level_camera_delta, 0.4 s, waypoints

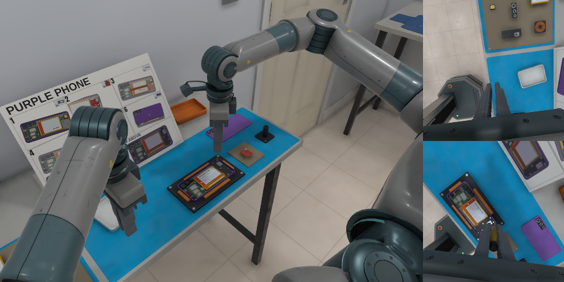R 21 616 688, 0 100 0, 1 0 100, 14. L -172 570 383, 0 100 0, -70 0 71, 9. Base. Camera 1545, 0 66 75, 100 0 0

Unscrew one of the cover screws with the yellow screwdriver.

R500497501500595500486 L500500500500500500501 B500500500
